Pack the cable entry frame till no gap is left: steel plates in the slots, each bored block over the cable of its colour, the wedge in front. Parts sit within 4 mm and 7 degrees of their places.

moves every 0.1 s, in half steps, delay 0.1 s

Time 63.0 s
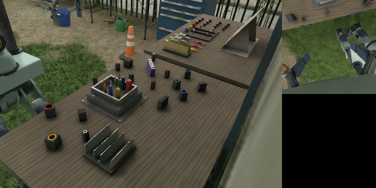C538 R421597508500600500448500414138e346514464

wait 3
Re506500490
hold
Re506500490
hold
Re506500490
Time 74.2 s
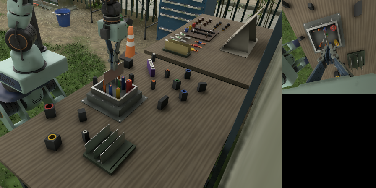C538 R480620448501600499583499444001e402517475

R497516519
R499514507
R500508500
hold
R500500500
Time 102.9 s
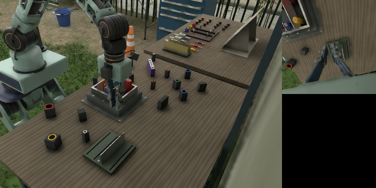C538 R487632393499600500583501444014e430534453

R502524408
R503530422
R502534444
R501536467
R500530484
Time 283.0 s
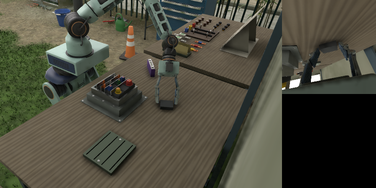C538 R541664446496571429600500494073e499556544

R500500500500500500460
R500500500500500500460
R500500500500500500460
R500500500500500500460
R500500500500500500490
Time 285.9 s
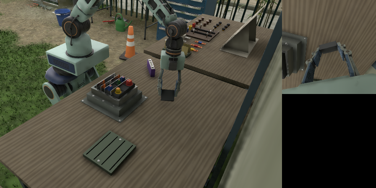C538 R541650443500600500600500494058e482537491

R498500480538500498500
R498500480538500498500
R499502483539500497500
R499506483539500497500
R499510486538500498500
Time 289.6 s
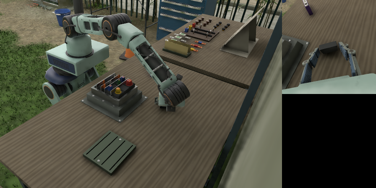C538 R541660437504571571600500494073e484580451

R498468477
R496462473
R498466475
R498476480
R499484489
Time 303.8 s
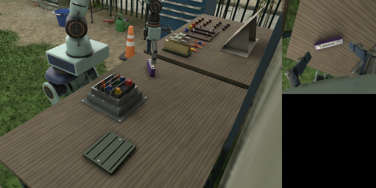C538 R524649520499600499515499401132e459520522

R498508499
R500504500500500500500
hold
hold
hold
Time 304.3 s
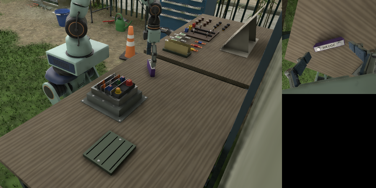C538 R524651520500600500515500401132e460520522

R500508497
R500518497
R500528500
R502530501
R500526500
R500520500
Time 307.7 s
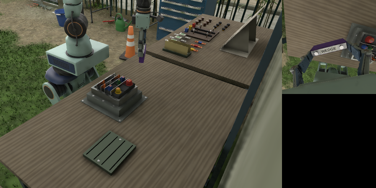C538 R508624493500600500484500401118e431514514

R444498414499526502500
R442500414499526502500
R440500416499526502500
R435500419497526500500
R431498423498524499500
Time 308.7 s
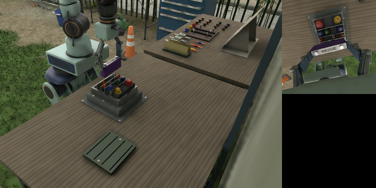C538 R473624460500600500446500416118e416515513

R465526504499504502500
R485528503
R496522502
R500514500
R500508500
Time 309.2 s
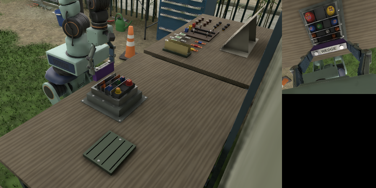C538 R466631460500600500444499417118e413515514

hold
hold
hold
R500500500
R500504503
R500506503
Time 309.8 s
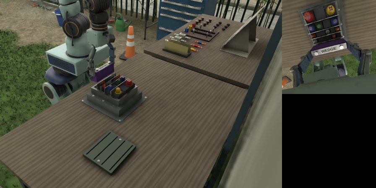C538 R466632461500600500444500417118e413515514

R499508502
R500510500
R500510500
R500508500
R500508500
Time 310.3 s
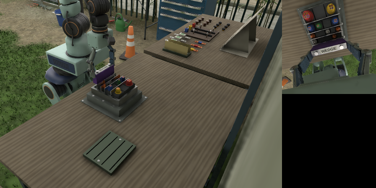C538 R466635461500600500444499417118e415515513

R500510500
R500510500
R500510500
R500510500
R500510500
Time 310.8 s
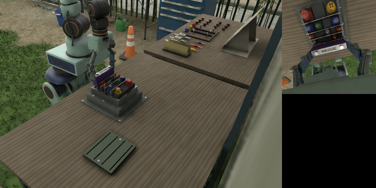C538 R466638461500600500444500417118e418514513

R500508500
R500508500
R500510500
R500510500
R500510500
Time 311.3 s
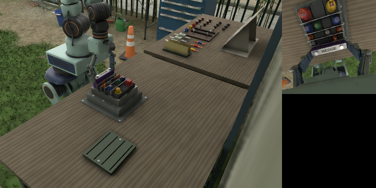C538 R466640461500600500444500417118e421514512

R500510500
R500510500
R500508500
R500508500
R500510500
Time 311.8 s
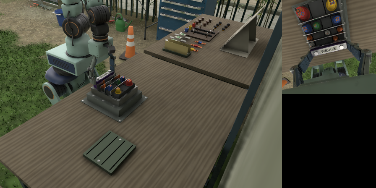C538 R466643461500600500444500417118e424514511

R500510500
R500508500
R500508500
R500508500
R500508500
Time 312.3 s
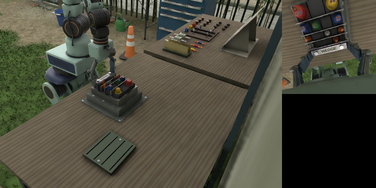C538 R466646461500600500444499417118e428514510

R499506502500500500510
R500502500500500500506
R500500500
hold
hold
hold
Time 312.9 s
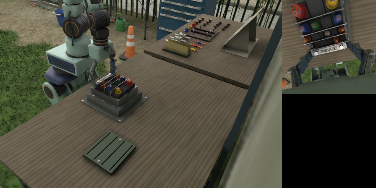C538 R466647461500600500444499417124e429514510

R500486500
R500470500
R499444502
R499422502500500500513
R498408499
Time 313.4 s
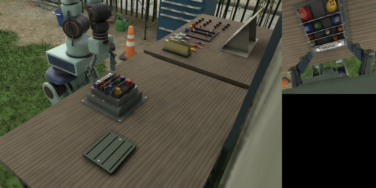C538 R466636461500600499444499417124e416515513

R498404499
R500416500
R500434500e468508504
R500454500
R500468500
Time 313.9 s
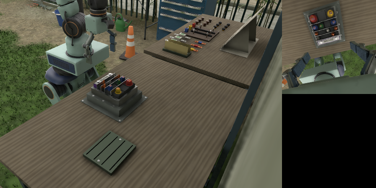C538 R466616461500600499444499417137e403517517

R500480500
R500488500
hold
hold
hold
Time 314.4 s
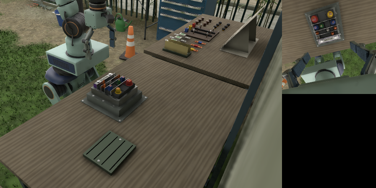C538 R466613461500600499444500417137e402517517

hold
hold
hold
hold
hold
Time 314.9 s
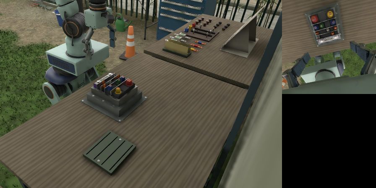C538 R466613461500600500444500417137e402517517

hold
hold
hold
hold
hold
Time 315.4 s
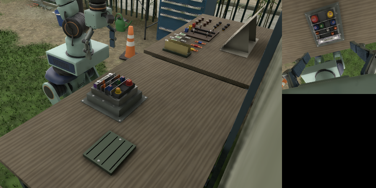C538 R466613461500600500444500417137e402517517

done
